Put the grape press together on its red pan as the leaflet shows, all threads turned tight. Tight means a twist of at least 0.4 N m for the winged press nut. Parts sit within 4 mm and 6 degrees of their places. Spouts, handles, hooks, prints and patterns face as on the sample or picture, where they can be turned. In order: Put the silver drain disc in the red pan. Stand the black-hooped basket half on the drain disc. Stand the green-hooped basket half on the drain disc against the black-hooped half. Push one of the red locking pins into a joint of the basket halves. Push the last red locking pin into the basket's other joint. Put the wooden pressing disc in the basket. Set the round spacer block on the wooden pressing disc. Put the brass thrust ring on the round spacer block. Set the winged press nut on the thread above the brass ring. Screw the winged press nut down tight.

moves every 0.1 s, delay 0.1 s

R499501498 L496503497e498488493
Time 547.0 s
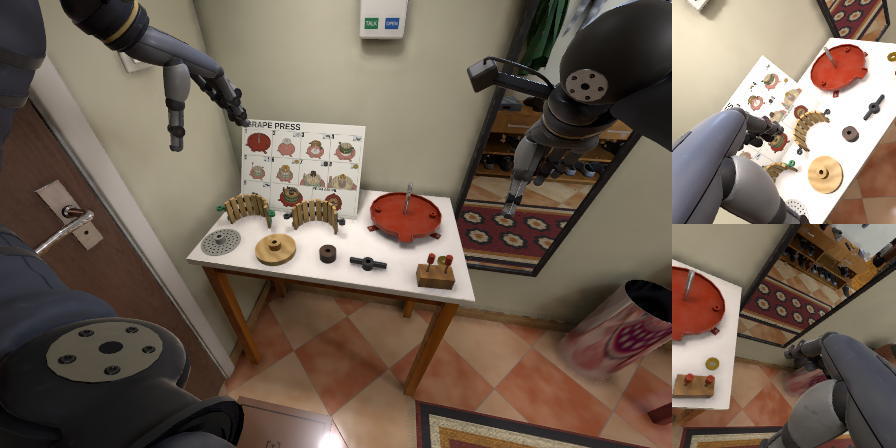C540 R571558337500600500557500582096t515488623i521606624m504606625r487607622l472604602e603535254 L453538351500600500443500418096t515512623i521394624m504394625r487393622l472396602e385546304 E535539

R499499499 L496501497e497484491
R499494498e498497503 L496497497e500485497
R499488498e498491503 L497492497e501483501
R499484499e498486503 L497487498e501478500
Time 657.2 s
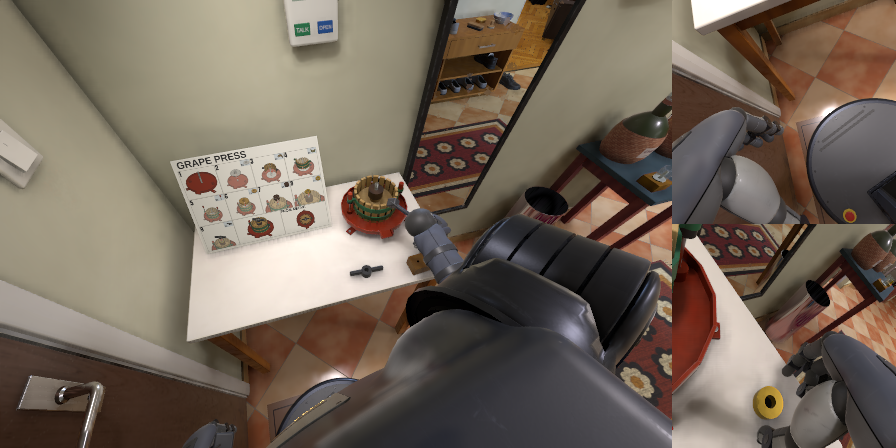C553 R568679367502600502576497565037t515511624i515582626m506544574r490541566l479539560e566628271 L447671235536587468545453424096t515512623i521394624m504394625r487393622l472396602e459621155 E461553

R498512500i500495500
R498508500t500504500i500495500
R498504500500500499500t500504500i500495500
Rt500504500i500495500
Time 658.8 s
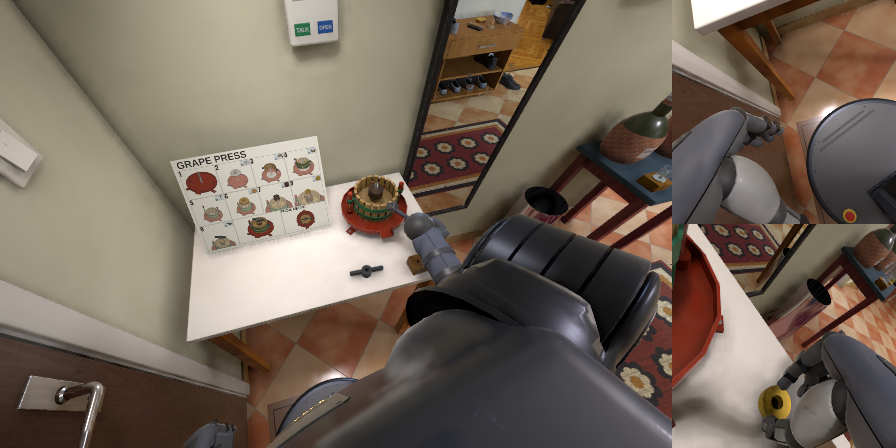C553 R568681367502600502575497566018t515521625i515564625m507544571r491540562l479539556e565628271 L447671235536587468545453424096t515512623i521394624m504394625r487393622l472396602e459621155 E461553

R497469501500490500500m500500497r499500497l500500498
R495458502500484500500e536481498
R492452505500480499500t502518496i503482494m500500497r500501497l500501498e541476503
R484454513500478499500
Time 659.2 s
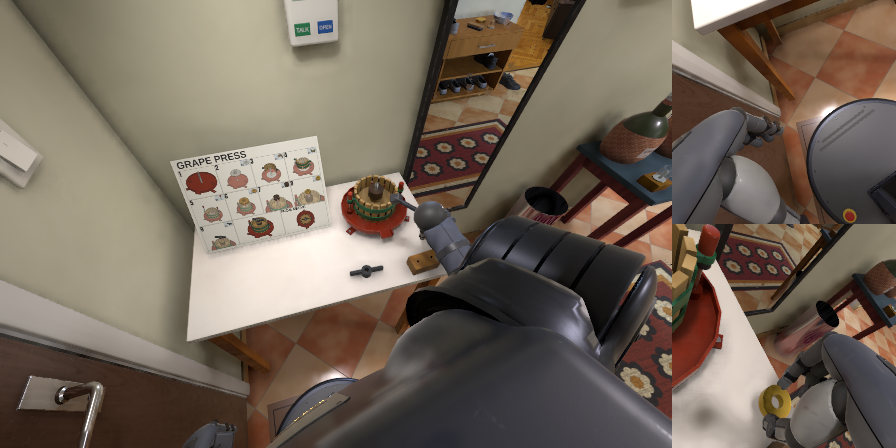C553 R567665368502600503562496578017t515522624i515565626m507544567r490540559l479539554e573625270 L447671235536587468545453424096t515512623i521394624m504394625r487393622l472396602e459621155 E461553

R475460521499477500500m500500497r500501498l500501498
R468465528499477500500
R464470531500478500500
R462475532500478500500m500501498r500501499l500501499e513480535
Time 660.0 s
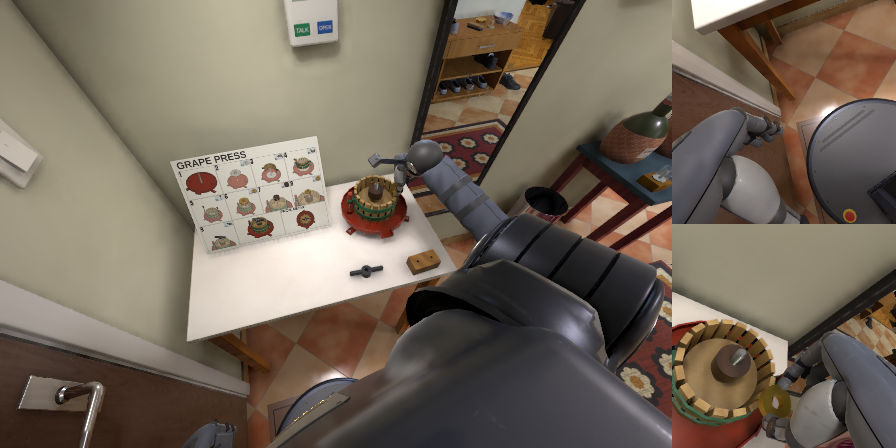C553 R541640391500600504500496600018t515522624i515565626m507545562r490542556l478541551e583610299 L447671235536587468545453424096t515512623i521394624m504394625r487393622l472396602e459621155 E461553

R470506525500485501500
R479508517500490501500r499501499
R486507510500494501500
R492505504
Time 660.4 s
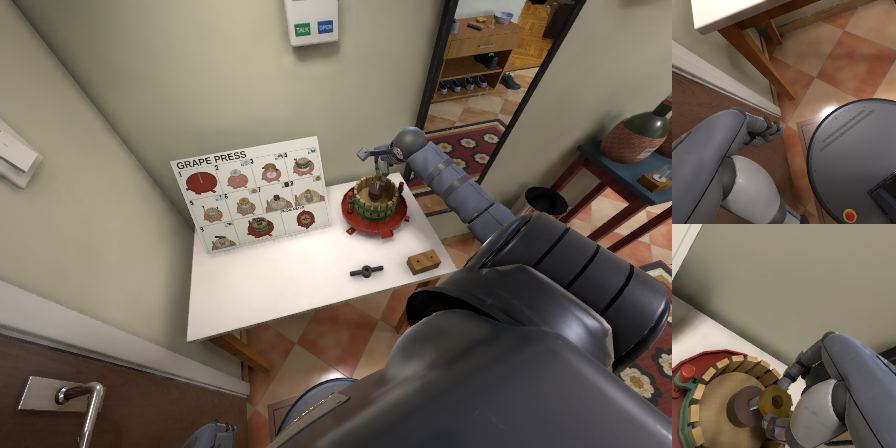C553 R531641401500600504480496598018t515522624i515565626m507545562r490543556l478541551e578607311 L447671235536587468545453424096t515512623i521394624m504394625r487393622l472396602e459621155 E461553

R496504501500499500500
hold
hold
R497505500
R497508500
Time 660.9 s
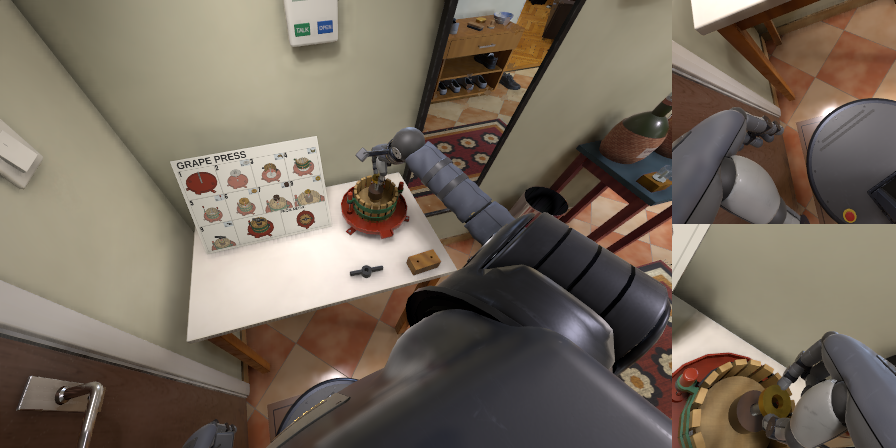C553 R530641402499600504479496598018t515522624i515565626m507545562r490543556l478541551e577607312 L447671235536587468545453424096t515512623i521394624m504394625r487393622l472396602e459621155 E461553

R497511500
R497512499
R497513499
R498513500
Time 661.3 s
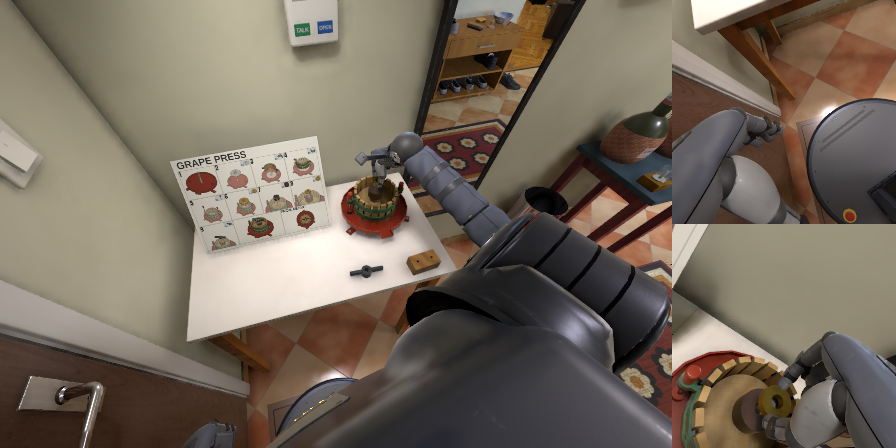C553 R530645402499600504479496598018t515522624i515565626m507545562r490543556l478541551e576609311 L447671235536587468545453424096t515512623i521394624m504394625r487393622l472396602e459621155 E461553

R498513500
R498513500
R498512500
R497509500
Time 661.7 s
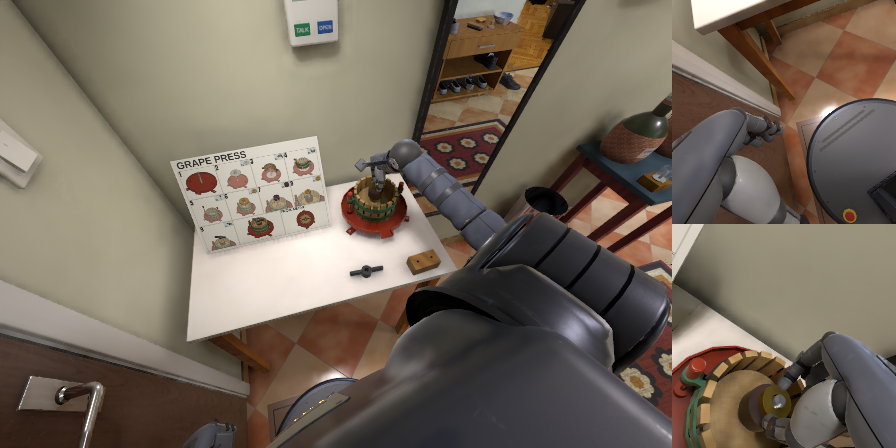C553 R530650402499600504479496598018t515522624i515565626m507545562r490543556l478541551e575610309 L447671235536587468545453424096t515512623i521394624m504394625r487393622l472396602e459621155 E461553

hold
hold
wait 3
R498502500t501509498i501491497
R498501500t500501500i500499500
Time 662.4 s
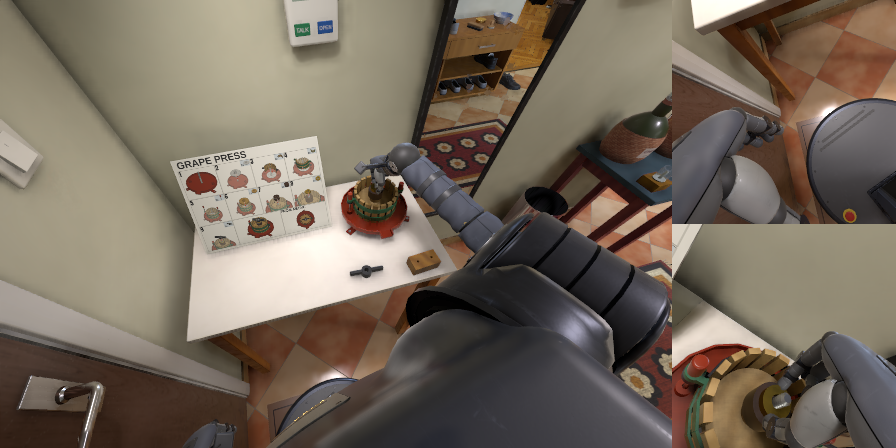C553 R530652402499600504479496598018t515522624i515565626m507545562r490543556l478541551e575611309 L447671235536587468545453424096t515512623i521394624m504394625r487393622l472396602e459621155 E461553

R498500500t500499500i500501500
R498499500t500498500i500502500
R498496499t500497500i500503500
R498490498499499500500t500493500i500510500m500499503r500499502l500499501
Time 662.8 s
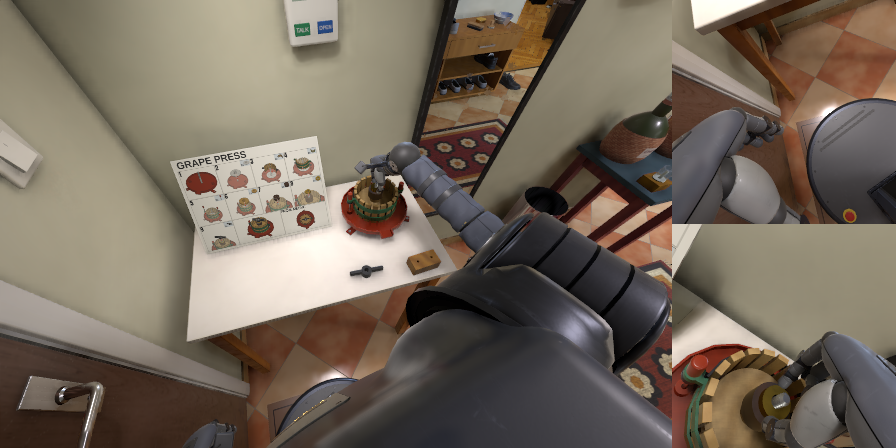C553 R530651402499600504479496598021t515519625i515567626m507545562r490543556l478541551e575611309 L447671235536587468545453424096t515512623i521394624m504394625r487393622l472396602e459621155 E461553

R499480495499498500500t500486500i500517500m500499506r500498506l501498505
R499471490499496500500t500490500i500515500r500499504l500499504
R498465480499494499500t500496500m500500506l500499503
R496467470499493499500m499500506r500498503l501499504
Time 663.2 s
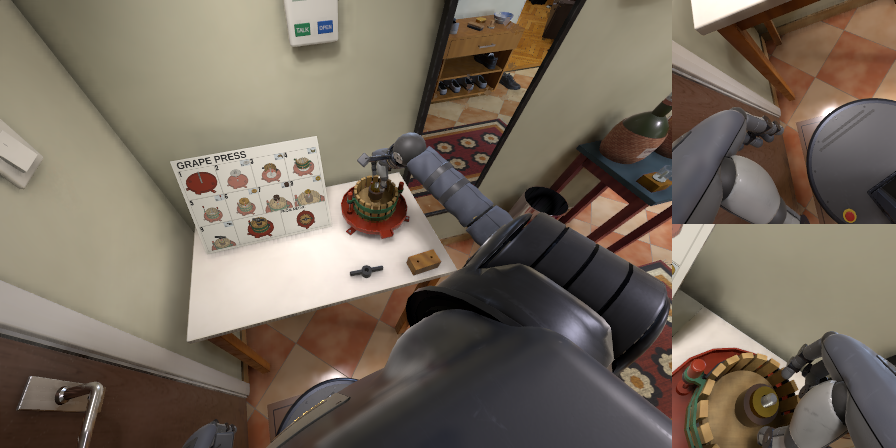C553 R531642399499600503476496597040t514508625i515583626m507544568r490541560l478540554e579607310 L447671235536587468545453424096t515512623i521394624m504394625r487393622l472396602e459621155 E461553

R492483459499493500500r500498504
R489502451499493500500m500500503l501500503
R487516448498493499500r500500502
R486523450498493499500l500500501
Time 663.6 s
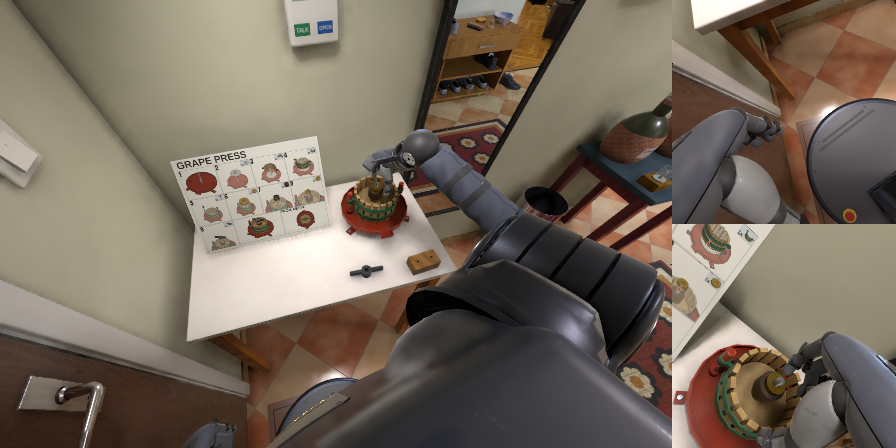C553 R529634382499600503466497594041t515508625i515586626m506544574r490539564l479539558e587605302 L447671235536587468545453424096t515512623i521394624m504394625r487393622l472396602e459621155 E461553

R486527452498494500500r500501501
R486530453499494500500r500501501
R487534455499494499500
R488538458499493499500
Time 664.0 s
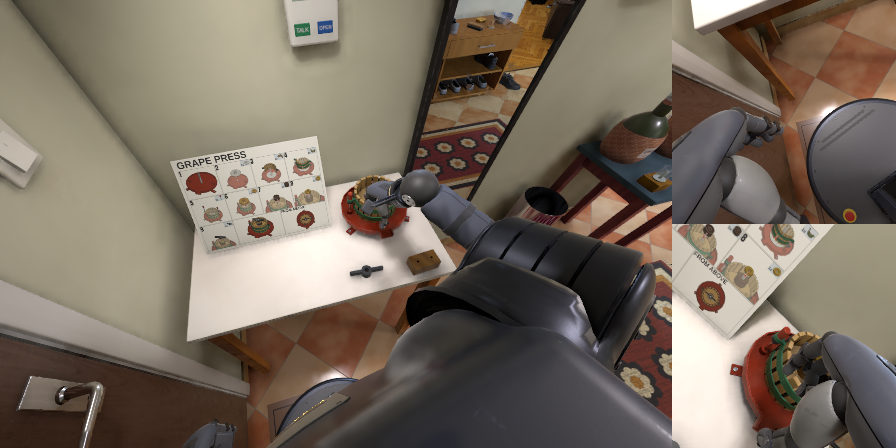C553 R524644361499600502457498590041t515508625i515586626m506544574r490540565l479539559e589611286 L447671235536587468545453424096t515512623i521394624m504394625r487393622l472396602e459621155 E461553

R489543464499493500500
R491546470498494500500
R493544479498495500500
R495539487499495500500
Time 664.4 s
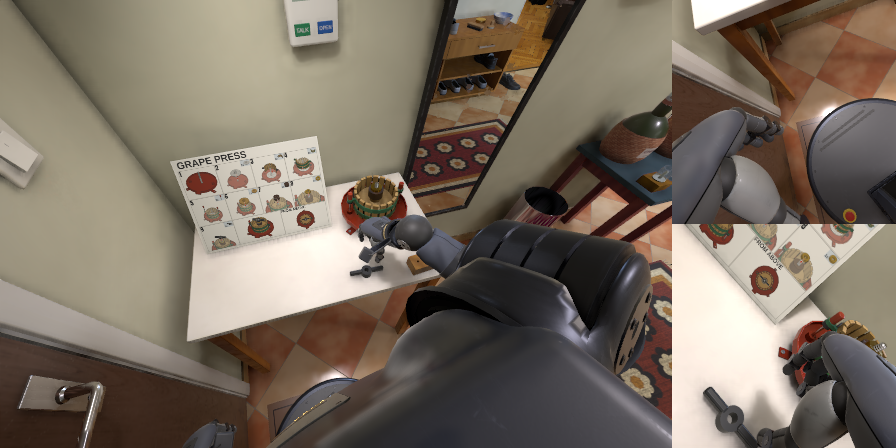C553 R521661345500600501449499586041t515508625i515586626m506544574r490540566l479539559e588614270 L447671235536587468545453424096t515512623i521394624m504394625r487393622l472396602e459621155 E461553

R497529493
R497518496500498499500
R497509498
hold
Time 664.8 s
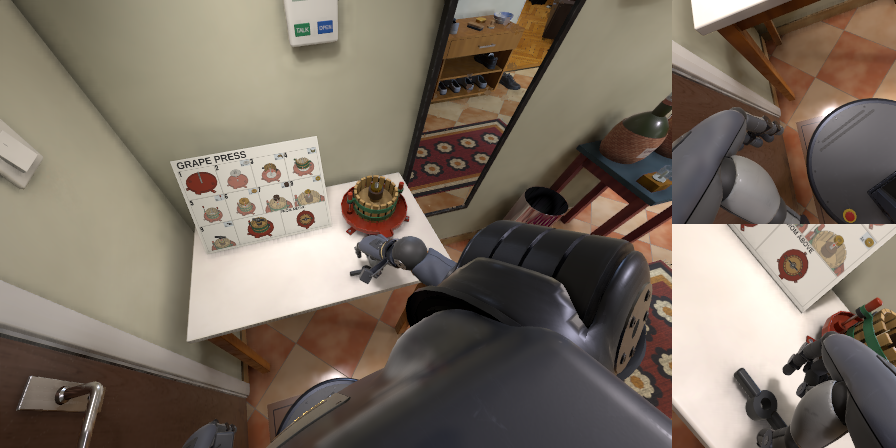C553 R520673341500600500445500583041t515508625i515586626m506544574r490540566l479539559e586616266 L447671235536587468545453424096t515512623i521394624m504394625r487393622l472396602e459621155 E461553

R498502500
hold
Rt500503500i500498500
R498505500i500497500
R498509500t500503500
R498515500500501500500t500503500i500497500
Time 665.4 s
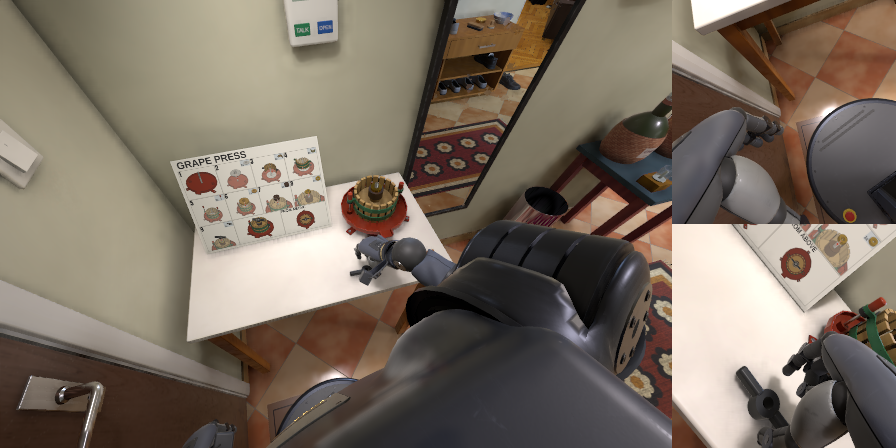C553 R520674341500600500444500583039t515510625i515584626m506544574r490540566l479539559e586616266 L447671235536587468545453424096t515512623i521394624m504394625r487393622l472396602e459621155 E461553

R498519499t500503500i500497500
R498517499t500503500i500496500
R498512499t500503500i500495500
Rt500504500i500494500
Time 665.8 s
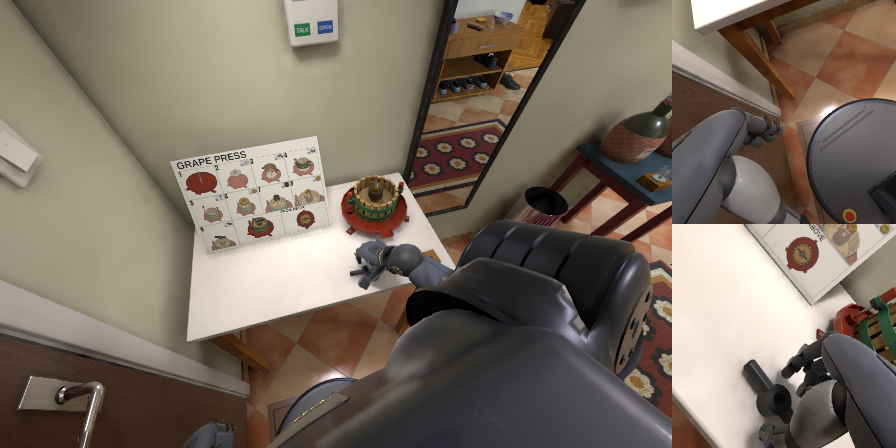C553 R520680341500600500445500584033t514513625i515580626m506544574r490540566l479539559e584617265 L447671235536587468545453424096t515512623i521394624m504394625r487393622l472396602e459621155 E461553

Ri500494500
Rt500504500i500493500
Rt500504500i500492500
Rt500505500i500492500
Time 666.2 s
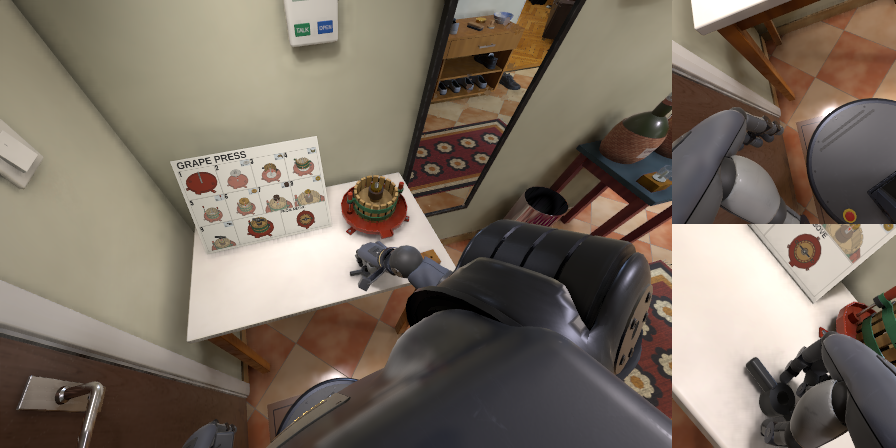C553 R520681341500600500445500584026t515517625i515572626m506544574r490540566l479539559e583618264 L447671235536587468545453424096t515512623i521394624m504394625r487393622l472396602e459621155 E461553

Rt500505500i500492500
Rt501505500i501492500
Rt500505500i500498499
Rt500505499i501493498
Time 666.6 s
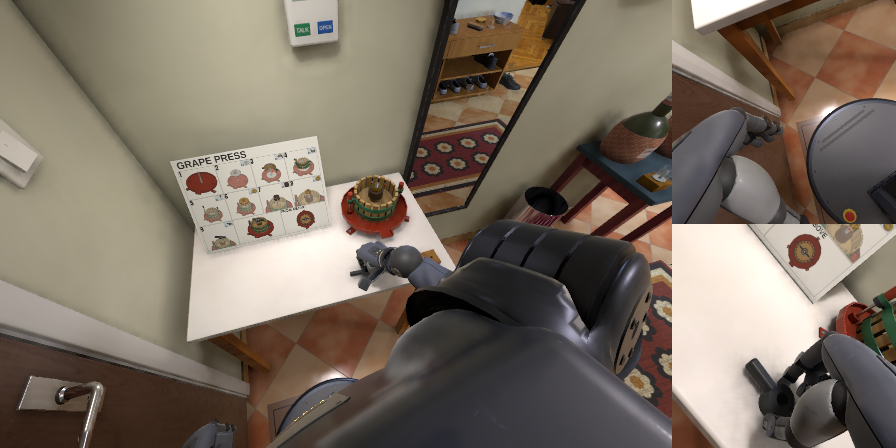C553 R520681341500600500445500584016t515522625i515564627m507544574r490540566l479539559e583618264 L447671235536587468545453424096t515512623i521394624m504394625r487393622l472396602e459621155 E461553

Rt501513497i502486496m500500498r500500498l500501498
Rt502519495i504478493m500500497r500500497l501500497
Rt502521494i504478492m500500497r500500497l501501497
Rm500500497r500500497l501501497
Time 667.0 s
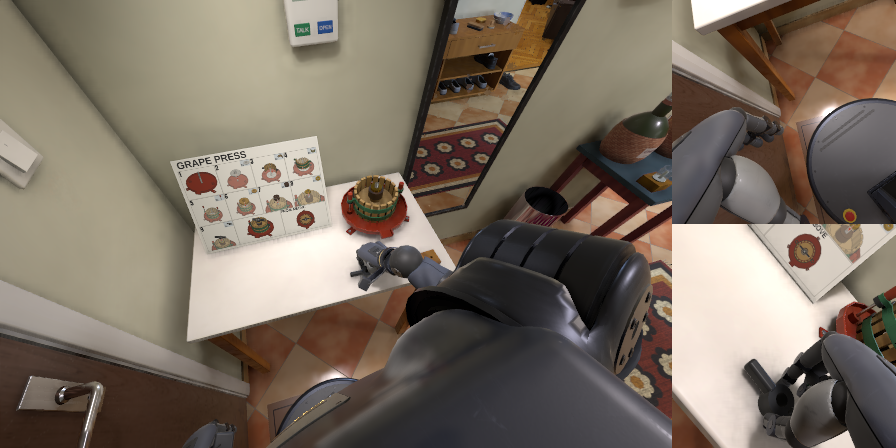C553 R520681341500600500445500584015t515523625i516562626m507544572r490540563l479539557e583618264 L447671235536587468545453424096t515512623i521394624m504394625r487393622l472396602e459621155 E461553

Rm500500497r500500497
R498499500m500500497r500500497l500500498
R498494500
R499486503500502500500m500500497r500501497l500500498
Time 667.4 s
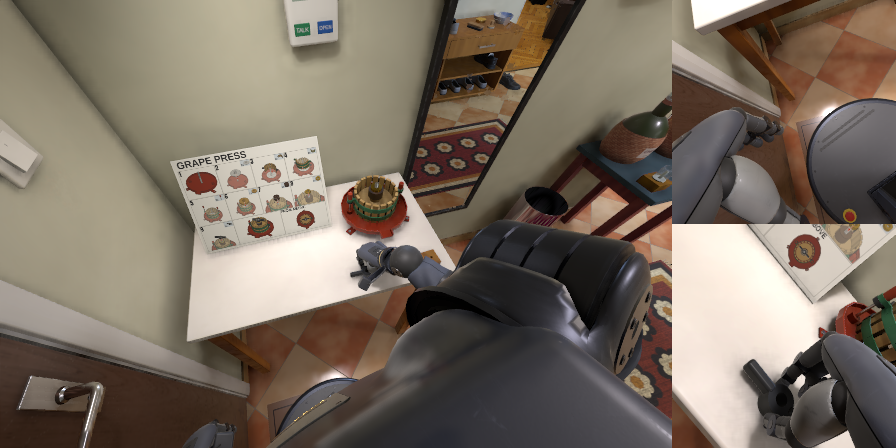C553 R520680341500600500445500584014t515524624i517562626m507544568r490540560l479540554e583618264 L447671235536587468545453424096t515512623i521394624m504394625r487393622l472396602e459621155 E461553

R500477507500505500500
R501469517499508500500m500500497r500501498l500501498
R502464529499511500500
R503463537500513500500t503521494m500501497r500501499l500501499
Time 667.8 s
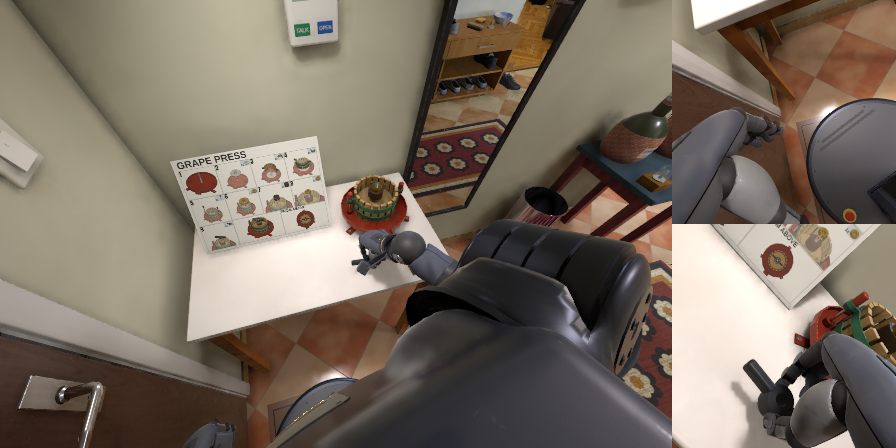C553 R521669347500600500453500588014t515524624i517562626m507544565r490541557l478541552e584617267 L447671235536587468545453424096t515512623i521394624m504394625r487393622l472396602e459621155 E461553

R504465539500513499500
R504465540500513499500
R504465541500513499500r499501499
R504468542499513500500
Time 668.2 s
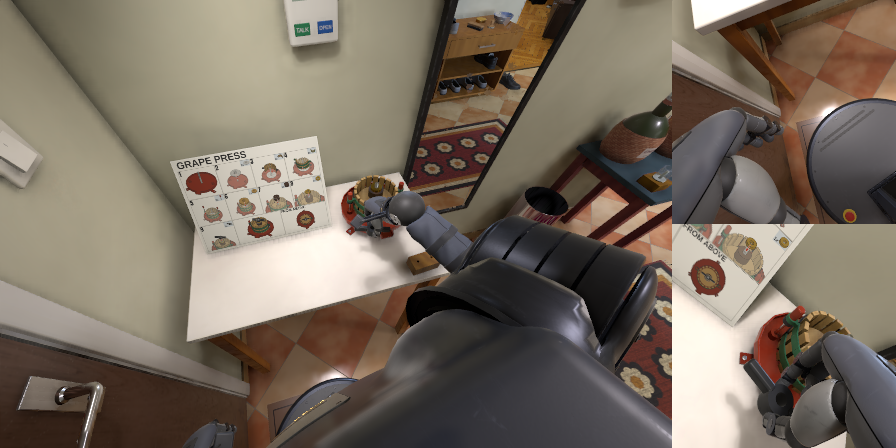C553 R524653364500600500472500596015t515524624i517562626m507545563r490542556l478541551e580619280 L447671235536587468545453424096t515512623i521394624m504394625r487393622l472396602e459621155 E461553

R505472545499514500500e499490534
R506477548500514500500
R506484550500514499500
R506492547500513499500
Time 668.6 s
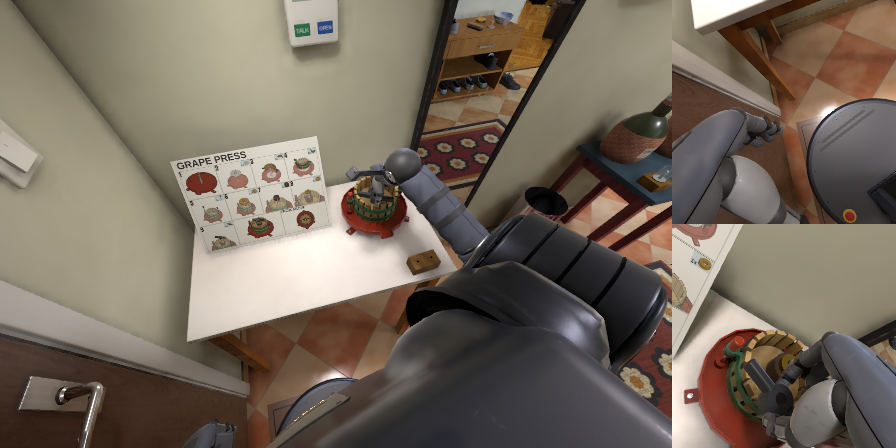C553 R528641384500600500492500600015t516524624i517562626m507545563r490543556l478541551e575617298 L447671235536587468545453424096t515512623i521394624m504394625r487393622l472396602e459621155 E461553

R504500541500511500500
R503504531501509500500
R501505520501506500500
R499505510
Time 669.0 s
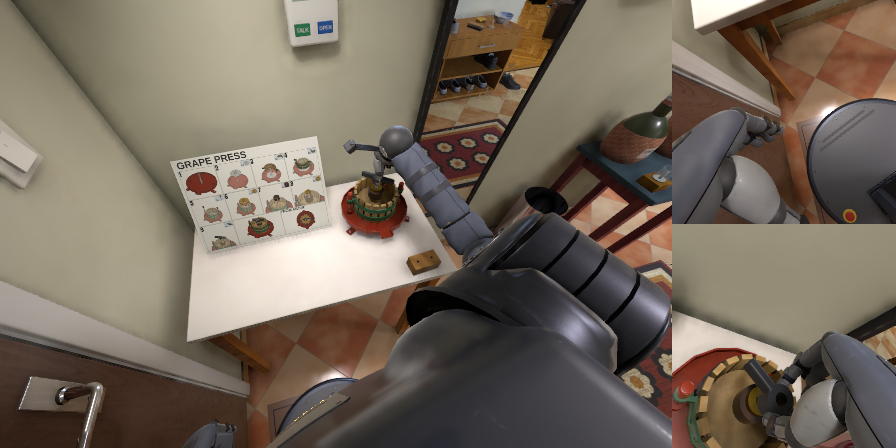C553 R531640400500600500508500600015t516524624i517562626m507545563r490543556l478541551e567615310 L447671235536587468545453424096t515512623i521394624m504394625r487393622l472396602e459621155 E461553

R498503504
hold
hold
R498504499
R498507498500499499500
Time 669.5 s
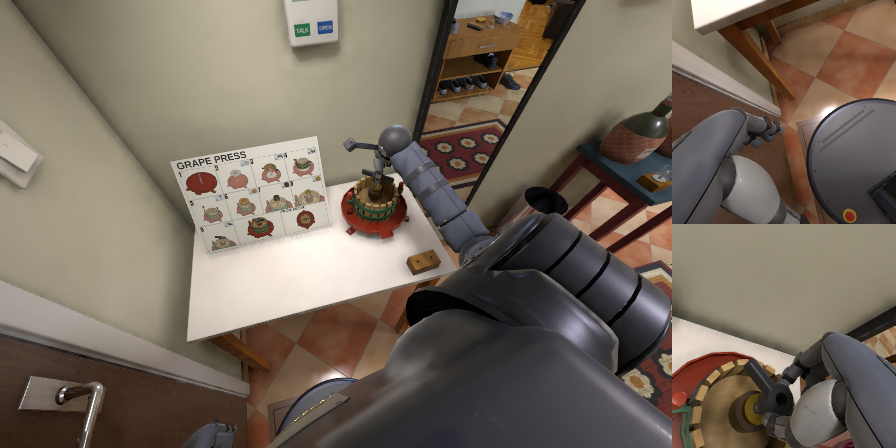C553 R531641402500600501509499600015t516524624i517562626m507545563r490543556l478541551e565615312 L447671235536587468545453424096t515512623i521394624m504394625r487393622l472396602e459621155 E461553

R498509498
R498508499501499500500
R498507500
R498506500
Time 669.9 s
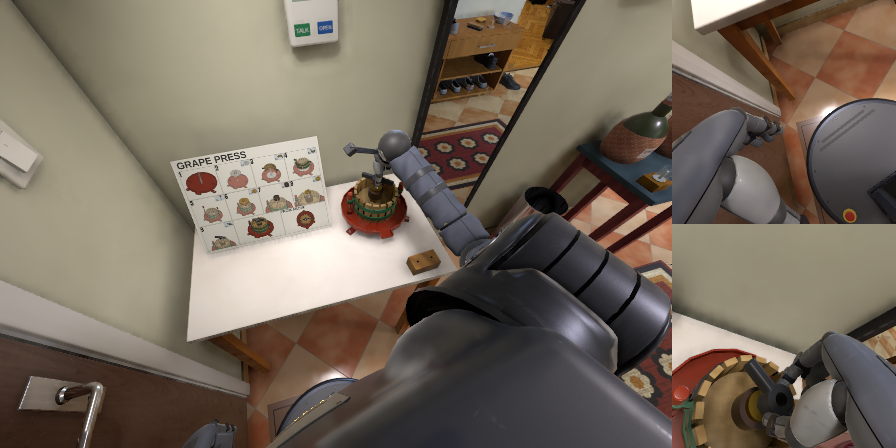C553 R531644401500600501508499600015t516524624i517562626m507545563r490543556l478541551e566616310 L447671235536587468545453424096t515512623i521394624m504394625r487393622l472396602e459621155 E461553

Rt503521494r500501500
R498503500499501500500
R498503500499508500500
R498503499500518500500
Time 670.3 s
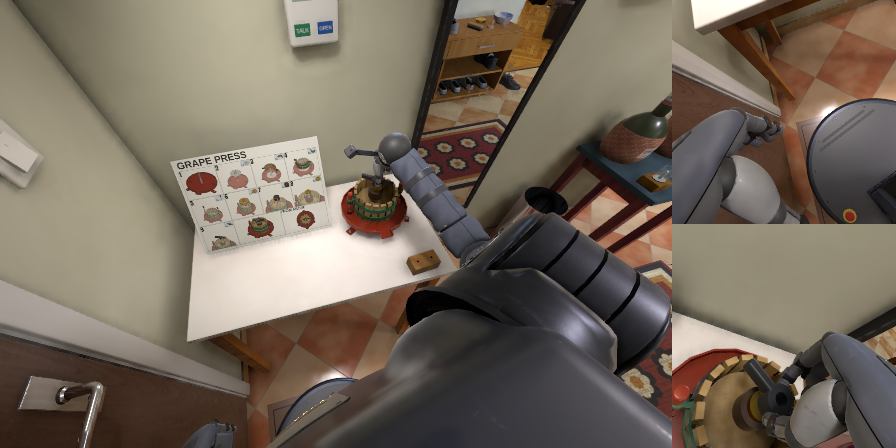C553 R531645402500600502508498600015t516524624i517562626m507545563r490543556l478541551e566616310 L447671235536587468545453424096t515512623i521394624m504394625r487393622l472396602e459621155 E461553

R498503499500529499500
R499503499499536499500
R498503499499533500500
R498503499499524500500
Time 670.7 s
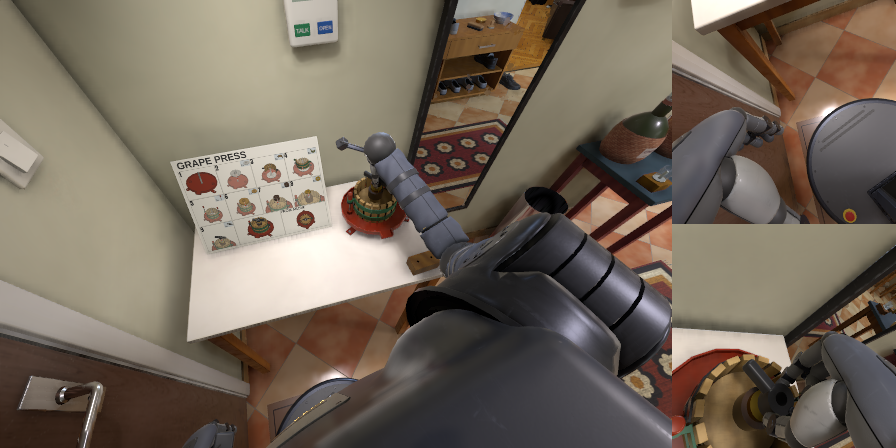C553 R531645401500600502545498589015t515524624i517562626m507545563r490543556l478541551e555620311 L447671235536587468545453424096t515512623i521394624m504394625r487393622l472396602e459621155 E461553

R498502499499513499500t505521494
hold
hold
R498502500500500500500
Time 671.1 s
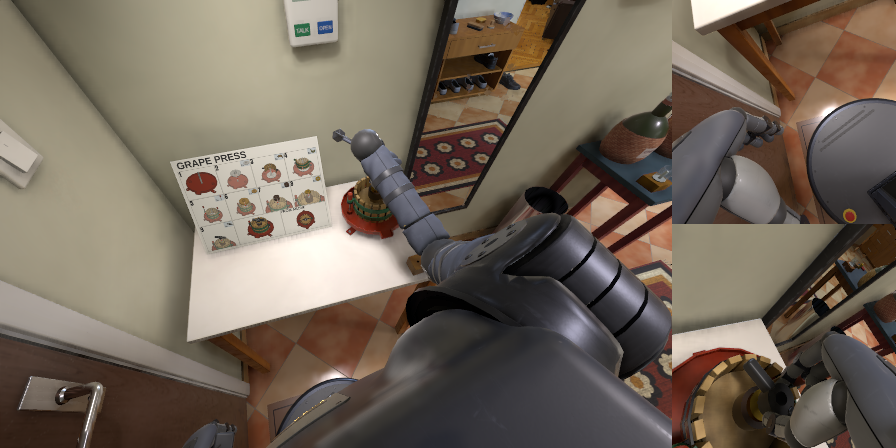C553 R531645401501600501565499576015t516524624i517563626m507545563r490543556l478541551e548620313 L447671235536587468545453424096t515512623i521394624m504394625r487393622l472396602e459621155 E461553

hold
R498503500t502515496i501484494
R498502500t501505499i500494498
R498501500t500499500i500501500
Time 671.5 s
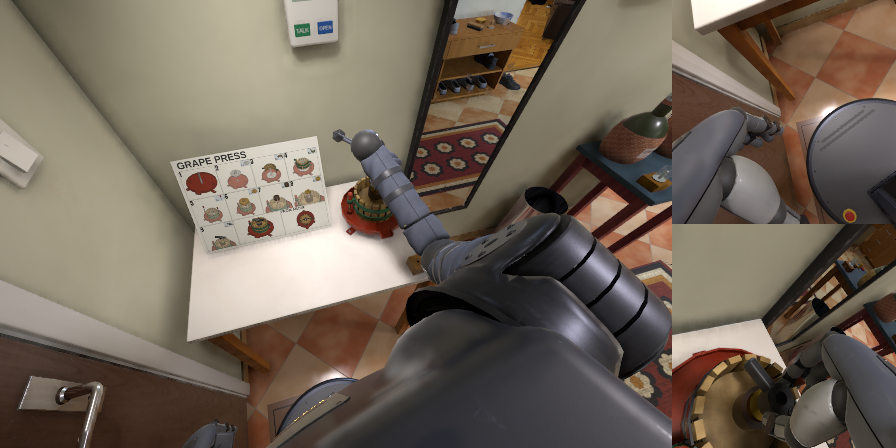C553 R531645401501600501565498576015t516524624i516563626m507545563r490543556l478541551e548620313 L447671235536587468545453424096t515512623i521394624m504394625r487393622l472396602e459621155 E461553

R498500500t500498500i501502500
Rt500497500i500502500
R498497501t500496500i500503500
R499493500500499500500t500489500i500514499m500499505r500498503l500499501
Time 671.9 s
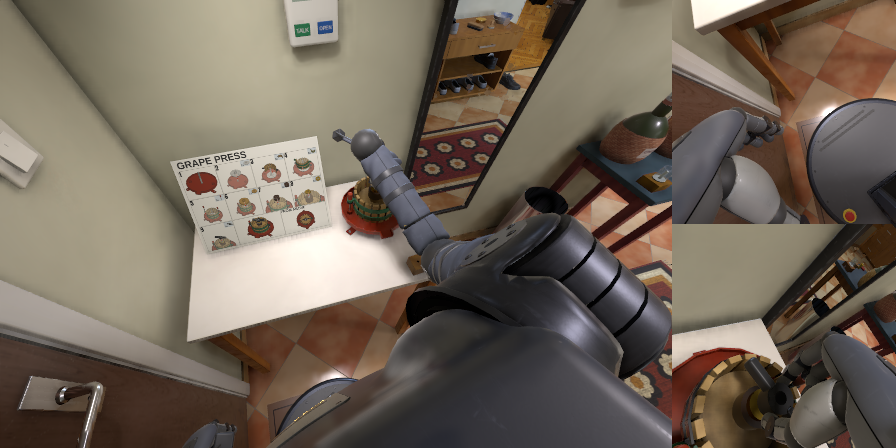C553 R531644401501600501565499576019t516521624i516566626m507545563r490543556l478541551e548620313 L447671235536587468545453424096t515512623i521394624m504394625r487393622l472396602e459621155 E461553

R503489498499495500500t499493500i499512499m500498507r500499503l501498505e524496498
R508487495499491500500t499498500m500498508r500498507l500499504
R513490493499488500500m500500506r500500504
R514495493499486501500r500500503l500500502
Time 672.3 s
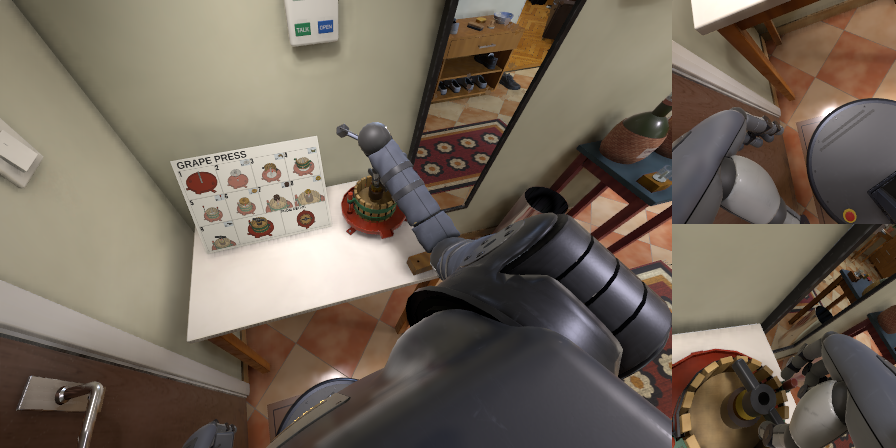C553 R534639399500600501557499582031t516515624i515579625m507543571r490541562l478540555e553619314 L447671235536587468545453424096t515512623i521394624m504394625r487393622l472396602e459621155 E461553

R511497494500489500500m500501502r500500502
R507499496500492500500r500500502l501500502
R502501498r500500502
Rm500500501l501500502
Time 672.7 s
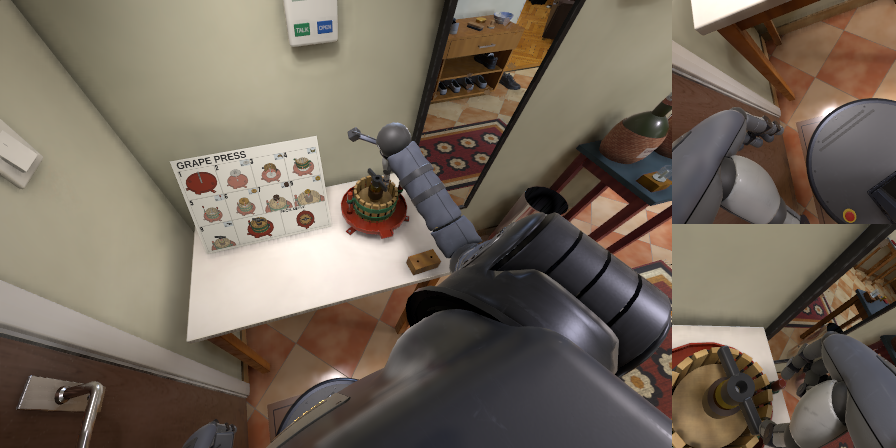C553 R539637397500600501544500590031t515515624i515579625m507544573r490541564l478540558e561618310 L447671235536587468545453424096t515512623i521394624m504394625r487393622l472396602e459621155 E461553

Rr500499501
Rr500499501
Rl500499501
hold
R498502501
hold
R498502501
hold
R498502500
hold
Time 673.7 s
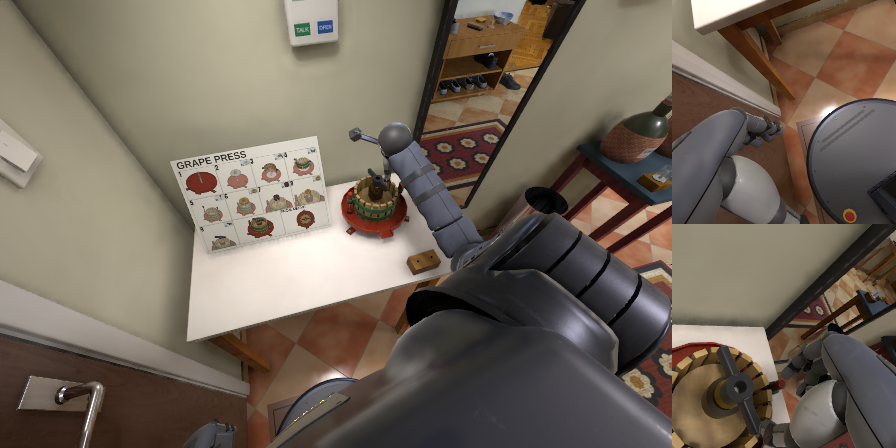C553 R539637397500600500544500590031t515515624i515579625m507544574r490540566l478539560e562618309 L447671235536587468545453424096t515512623i521394624m504394625r487393622l472396602e459621155 E461553

Rt504502501i500503500m499500501
Rt529517498i501516499m499499515r500499505l501500501
Rt549539486i505545488m497529545r498509534l500500514
Rt546558468i507553477m498582543r494551553l492522540
Rt517565457i509541476m499600511r492595528l480565535
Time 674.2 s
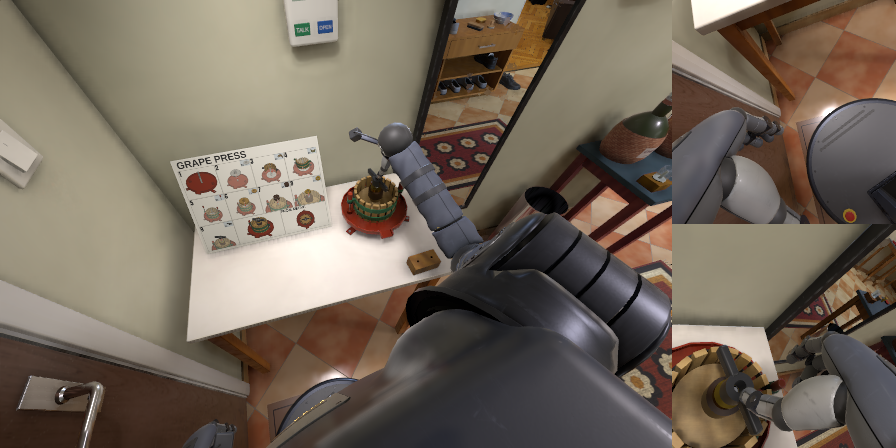C553 R539637397500600500544500590028t557542618i518612619m504558612r490542591l479538570e562618309 L447671235536587468545453424096t515512623i521394624m504394625r487393622l472396602e459621155 E461553

Rt490551464i507519485m501572484r493586498l480580507
Rt484527480i504508492r500547482l487555486
Rt491508496i501500500m500505495r501512492l497519487
Rt498494505i494478518m499478513r502494505l499502498
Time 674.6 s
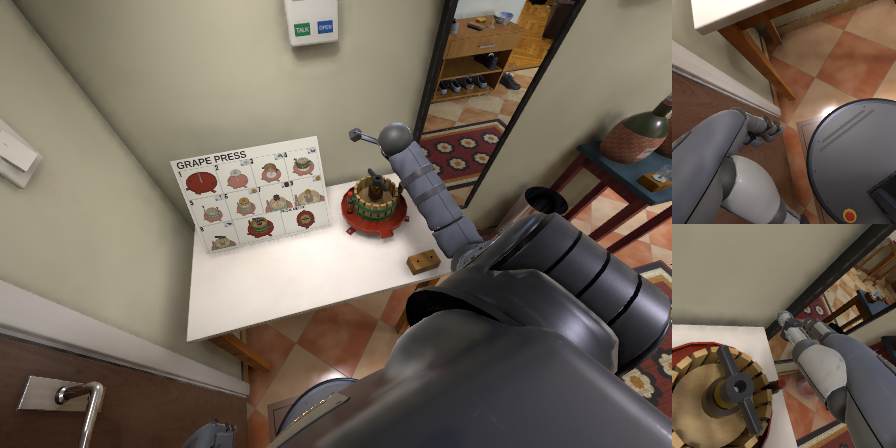C553 R539637397500600500544500590028t559601575i526642598m504648608r482638604l458618590e562618309 L447671235536587468545453424096t515512623i521394624m504394625r487393622l472396602e459621155 E461553

Rt494479512i491445530m499431515r502454517l503479512
Rt482466511i492420522m501406481r505414495l512442511
Rt468459501i497435507m503428453r506418457l519426479
Rt466458496i501465498m502470456r506456451l514448459
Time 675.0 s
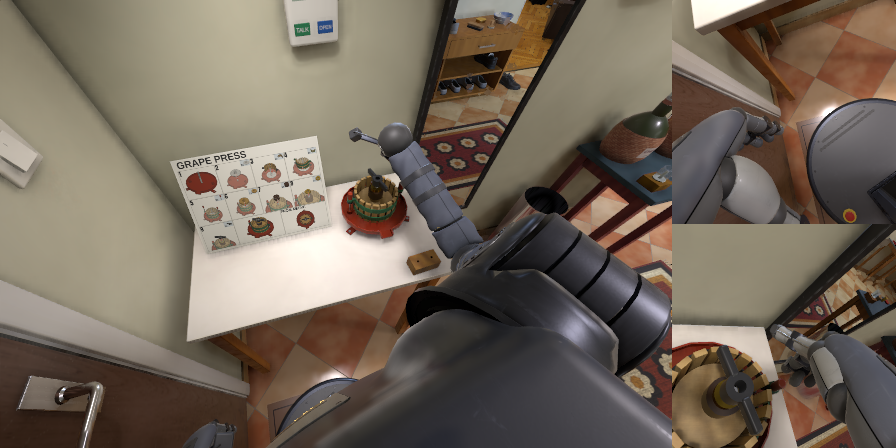C553 R539637397500600500544500590000t557589586i516575629m505558608r486564612l466573603e562618309 L447671235536587468545453424096t515512623i521394624m504394625r487393622l472396602e459621155 E461553

Rt467457494i500488498m501494480l510483463
Rt472459492r500499492
Rt474460491i499494499m500500498r500500494
R498505501t473458490i498494499
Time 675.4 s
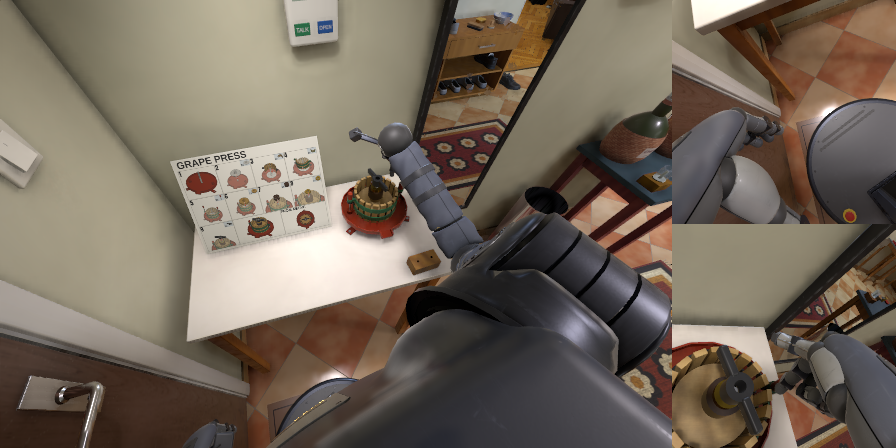C553 R539637397500600500544500590000t550587593i515560627m506543576r490540570l478539560e562618309 L447671235536587468545453424096t515512623i521394624m504394625r487393622l472396602e459621155 E461553

R497510500m500500499
R497515499t490469494i499494498
R497516499t495489499
R496514497t498496499
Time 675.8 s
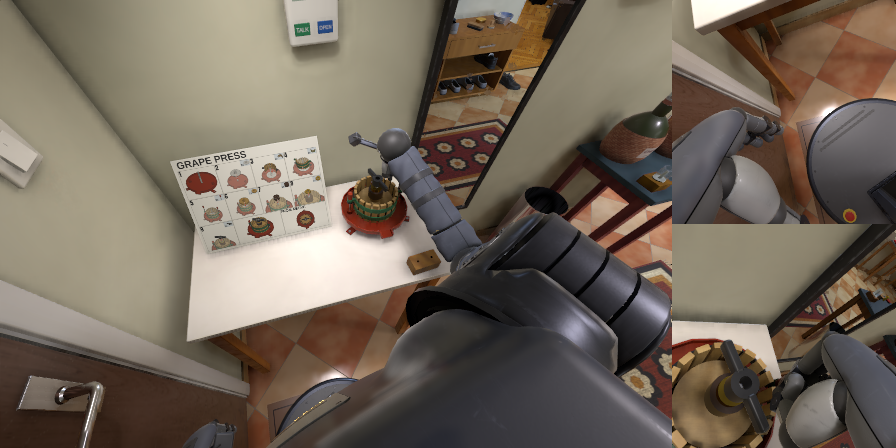C553 R539641397500600500544500590000t525546580i517551625m506544574r490540566l478539560e562619308 L447671235536587468545453424096t515512623i521394624m504394625r487393622l472396602e459621155 E461553

R495509495t498499499
R491505493t498500499i499499500
R487503490
R481502490t499500500
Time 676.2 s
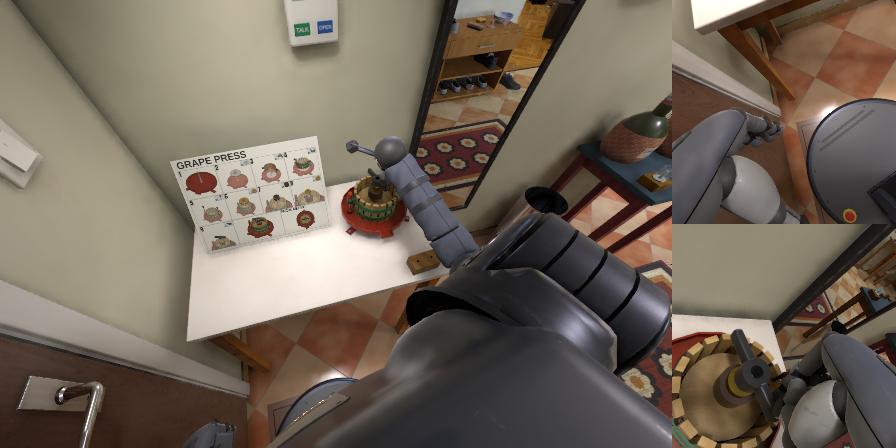C553 R537644394500600501544500590000t523544580i517550625m506544574r490540566l478539560e561621306 L447671235536587468545453424096t515512623i521394624m504394625r487393622l472396602e459621155 E461553

R475502492i500498499
R470503499i500497499
R468503509t499500500
R472502520i500499500e492493516
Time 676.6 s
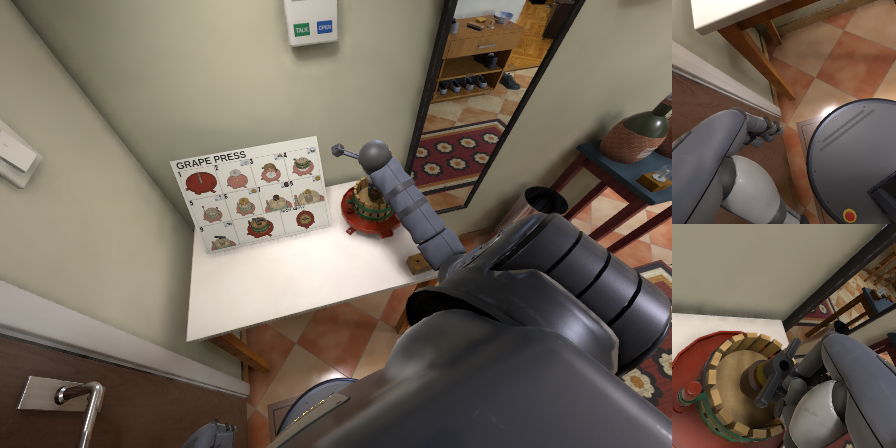C553 R527644393500600501544500590000t522544580i517548624m506544574r490540566l478539560e556622306 L447671235536587468545453424096t515512623i521394624m504394625r487393622l472396602e459621155 E461553

R481502528
R495503532
R507503531
R519503525
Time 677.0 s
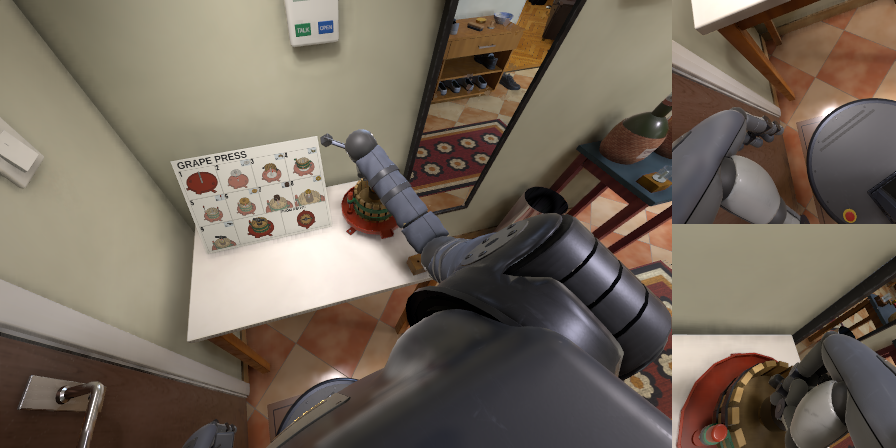C553 R522645404500600500544500590000t521544580i518545624m506544574r490540566l478539560e548619315 L447671235536587468545453424096t515512623i521394624m504394625r487393622l472396602e459621155 E461553

R528502516i500503501
R531502504
R530502491
R523502480i499502501
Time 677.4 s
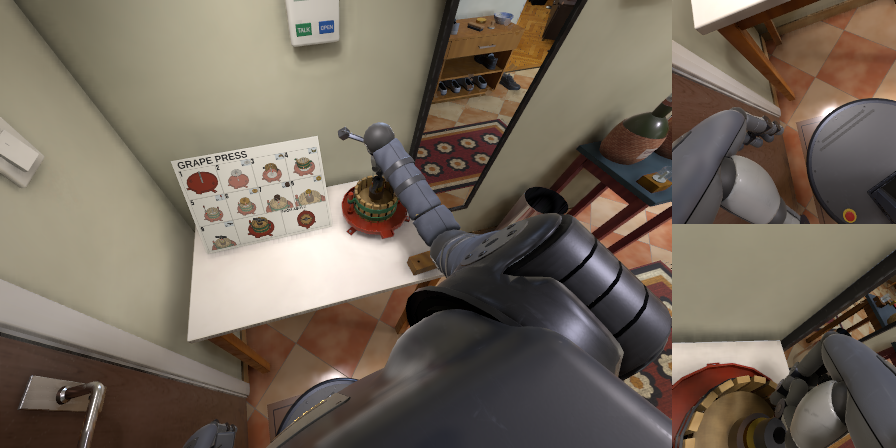C553 R535645409500600500544500590000t521544580i518545624m506544574r490540566l478539560e553617317 L447671235536587468545453424096t515512623i521394624m504394625r487393622l472396602e460621155 E461553

R514502472
R501502469i499502501
R487503469i499502501
R476503476e508505485
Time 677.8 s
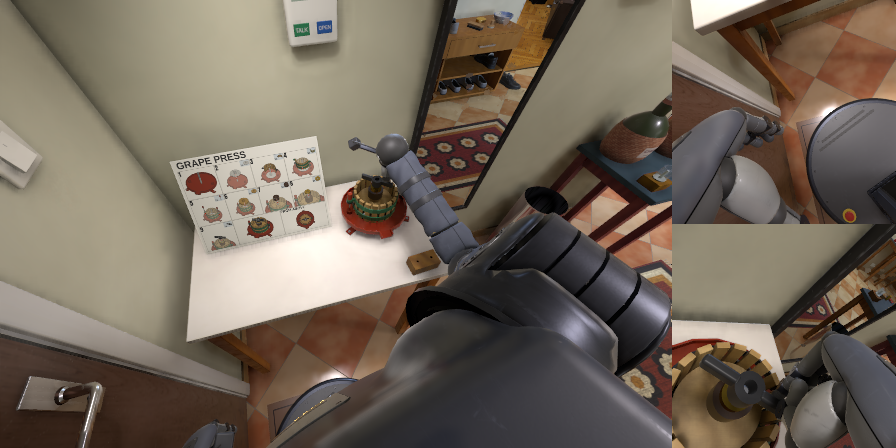C553 R538645397500600501544499590000t521544580i517549625m506544574r490540566l478539560e560620307 L447671235536587468545453424096t515512623i521394624m504394625r487393622l472396602e459621155 E461553

R468503485i500499500
R466503498i500499500
R467503511
R473503522i500496499
